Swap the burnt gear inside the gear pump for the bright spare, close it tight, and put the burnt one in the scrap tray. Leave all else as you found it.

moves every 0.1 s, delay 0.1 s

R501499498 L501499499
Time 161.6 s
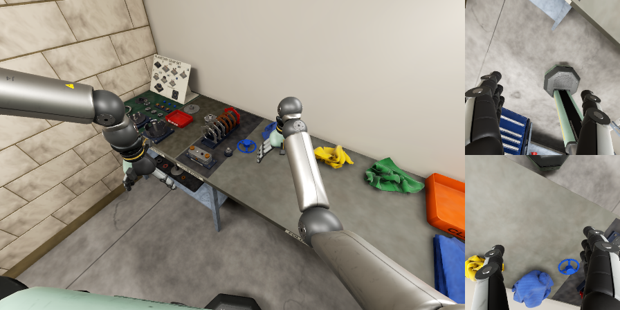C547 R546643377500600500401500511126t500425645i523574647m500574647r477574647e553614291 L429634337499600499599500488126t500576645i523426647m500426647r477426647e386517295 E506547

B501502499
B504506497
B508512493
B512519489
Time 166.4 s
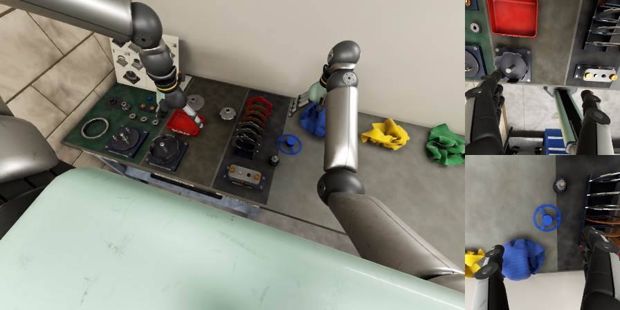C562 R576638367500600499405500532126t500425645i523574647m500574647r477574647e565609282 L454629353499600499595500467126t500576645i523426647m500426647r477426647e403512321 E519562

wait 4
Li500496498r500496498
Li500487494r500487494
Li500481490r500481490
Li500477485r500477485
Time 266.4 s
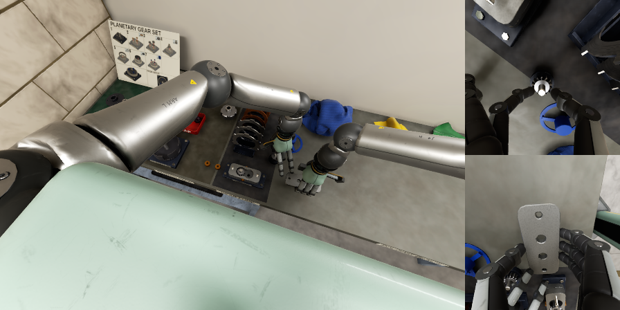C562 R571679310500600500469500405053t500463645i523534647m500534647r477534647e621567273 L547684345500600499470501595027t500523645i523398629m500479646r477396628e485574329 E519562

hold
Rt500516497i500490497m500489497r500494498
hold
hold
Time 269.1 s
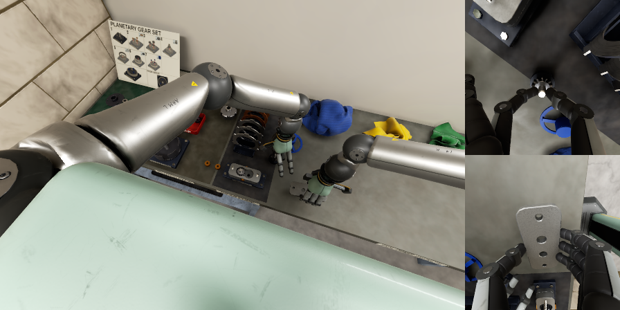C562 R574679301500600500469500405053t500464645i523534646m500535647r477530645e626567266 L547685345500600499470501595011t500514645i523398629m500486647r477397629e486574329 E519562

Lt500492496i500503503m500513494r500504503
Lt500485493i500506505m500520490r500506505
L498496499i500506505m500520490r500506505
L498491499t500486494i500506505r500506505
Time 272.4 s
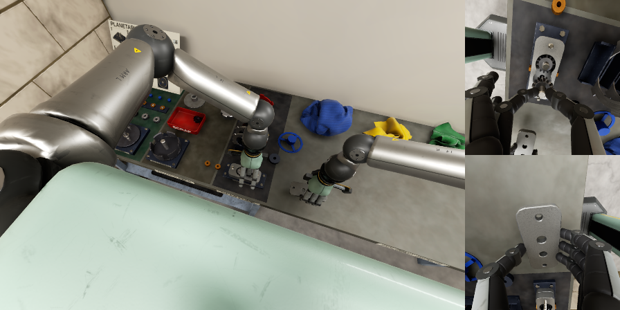C562 R575679301500600500469500405053t500464645i523534646m500535647r477530646e627567266 L516673323500600499519501598008t500513644i523422645m500488646r477422645e456562341 E519562

L498504499499502500500
L498504499499502500500
L499504499499501500500
Ri500490499m500488497r500499501 L499504499
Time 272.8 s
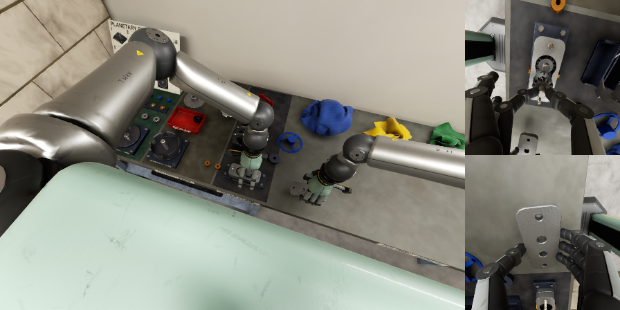C562 R575679301500600500469500405053t500464645i523534646m500535647r477530646e627567266 L516676323499600497522503597008t500513644i523422645m500488646r477422645e456564341 E519562

L498504499
L498504499
L499504500
L500504499
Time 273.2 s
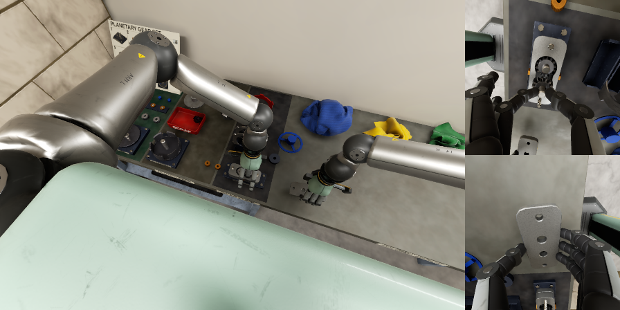C562 R575679301500600500469500405052t500464645i523535646m500535646r477530646e627567266 L515678323499600497522503597008t500513644i523422645m500488646r477422645e456565341 E519562

L499504499
L499504499
L499504500
L499504499
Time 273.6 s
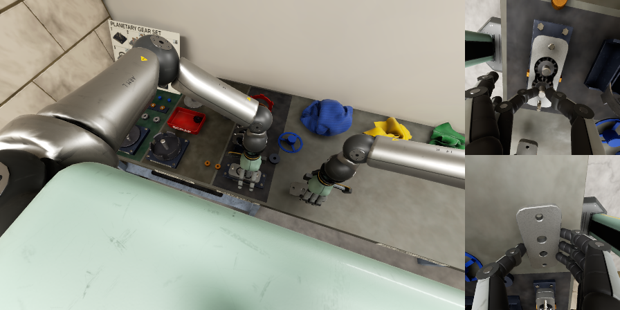C562 R575679301500600500469500405052t500464645i523535647m500534646r477530647e627567266 L515680323499600497522503597008t500513644i523422645m500488646r477422645e457567341 E519562

L499504499
L499504499
L499503499
hold
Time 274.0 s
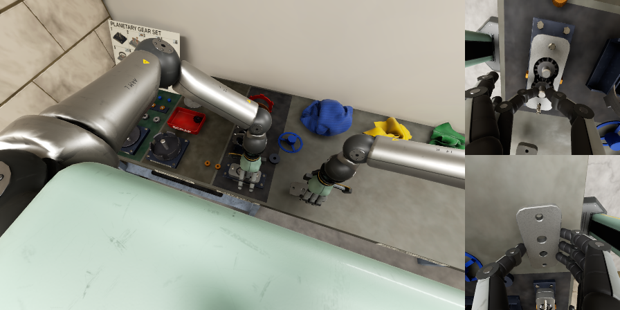C562 R575679301500600500469500405052t500464645i523535647m500534646r477530647e627567266 L515682323499600497522503597008t500513644i523422645m500488646r477422645e457568340 E519562

hold
L499499499
hold
hold
hold
L499499499
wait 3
R499504499500500503500 L499500499t500491497m500515494
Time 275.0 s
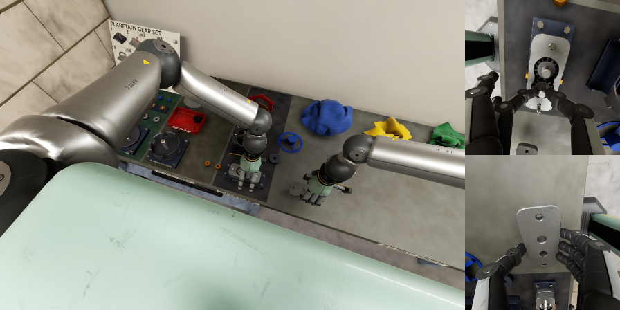C562 R575679301500600500469500405052t500464645i523535647m500534646r477530647e627567266 L516682323499600497522503597008t500513644i523422645m500488646r477422645e457568340 E519562

R500509499500501506500 L499501499500501500500t500497499m500504498
R501514499500501511500 Lt500501500m500499500
R502517500500501514500 L499499499
R502517499501501514500 L499492499t500501500
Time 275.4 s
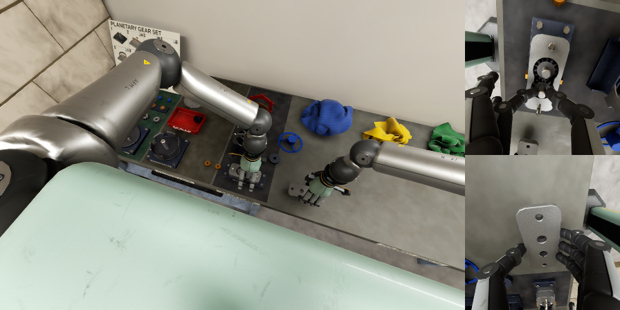C562 R575684301488599500468496405052t500464645i523535647m500534646r477530647e629569262 L516682323499600497523503597011t500514644i523422645m500486646r477422645e457568340 E519562

R501515499501501512500 L498485500t500501500m500499500
R500511499 L492482502t500504500i500498499m500497500r500498499
R499507500500500502500 L483483504t500508500i500490495m500493500r500490495
R498505500 L469488509501501500500t500511500i500483491m500489500r500486492
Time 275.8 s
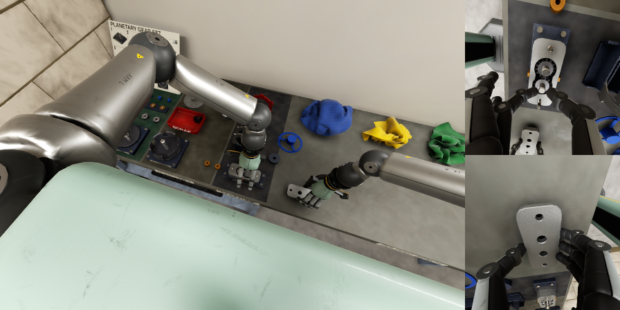C562 R575690301474597500468492406052t500464645i523535647m500534646r477530647e630574256 L512676324499600497523503597017t500518645i523420644m500483646r477419644e452564342 E519562

R498504499 L457494513501502500500r500486492
R498502499 L451498515501503500500t500506500i500487491r500487491
L450499516501503500500i500491492r500489491e453491498
L450504516501503500500t500502500i500493494r500492493e455493495
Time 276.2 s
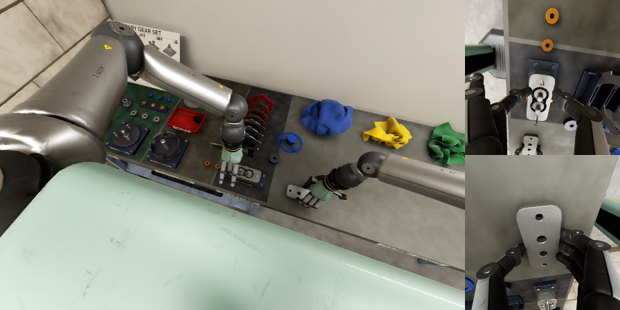C562 R575692301474597500468492406052t500464645i523535646m500534646r477530647e631574256 L493674330499600499527501596034t500526645i523403633m500474646r477403634e434560342 E519562

L451509516501503500500i500495496e458495493
L455515514501503500500r500497498
L461519512e467511489
L470517509500502500500e473515489
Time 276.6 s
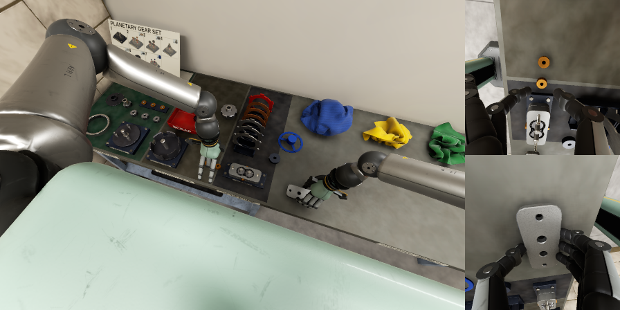C562 R575692301474597500468492406052t500464645i523535647m500534646r477530647e631574256 L474680337499600500531501595036t500527645i523397629m500474646r477397629e417561338 E519562

L481512506
L491507502
L498501500
L500499499
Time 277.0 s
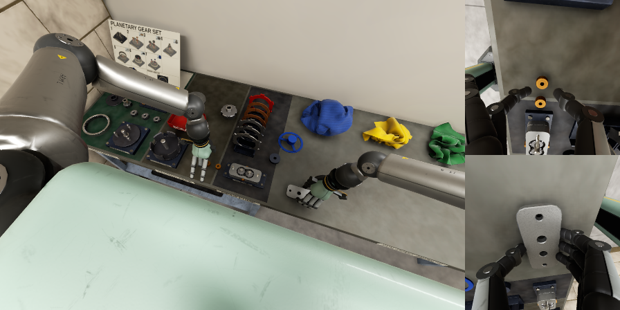C562 R575692301474597500468492406052t500464645i523535647m500534646r477530647e631574256 L469684339500600499532501595036t500527645i523398629m500474646r477397629e413563336 E519562

hold
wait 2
Rt500508499i500494499m500494499
Rt500499500i500499500m500499500r500499500
Ri500501500m500501500r500501500
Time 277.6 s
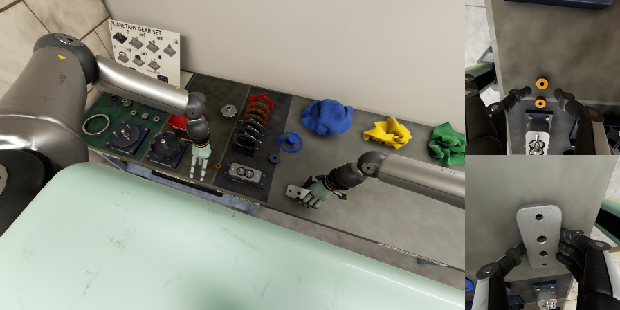C562 R575692301474597500468492406053t500464645i523535647m500535646r477530647e631574256 L469684339499600499532501595036t500527645i523398629m500474646r477397629e413563336 E519562

R500499499501501499500
R499498499500500495500t500499500i500501500m500502500r500502500
R498498499500499491500i500501500r500502500
R497498499500499489500t500495500i500505500m500505500r500506500
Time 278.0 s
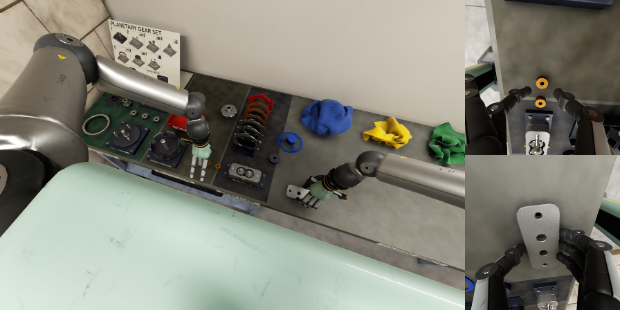C562 R575691301479598500468494406056t500462645i523536647m500536646r477531647e630574257 L469684339499600500532501595036t500527645i523398629m500474646r477397629e412563336 E519562

R497498499499500488500t500492500i500508500m500508500r500512500
R497498499499500488500t500492500i500509500m500509500r500513500
R498497499500499489500i500505500m500506500
R499498499500499493500
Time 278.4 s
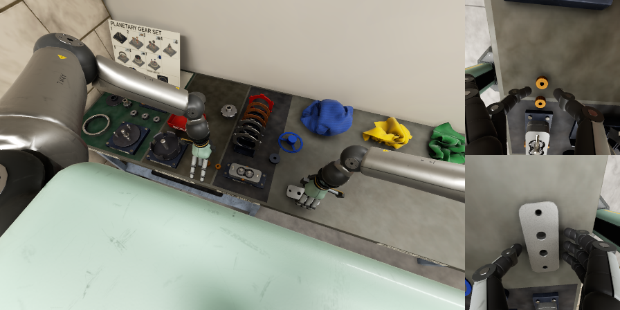C562 R574691301496600500468499405070t500456645i523544647m500544646r477542647e626574264 L469684339499600499532501595036t500527645i523398629m500474646r477397629e413563336 E519562

hold
hold
hold
hold
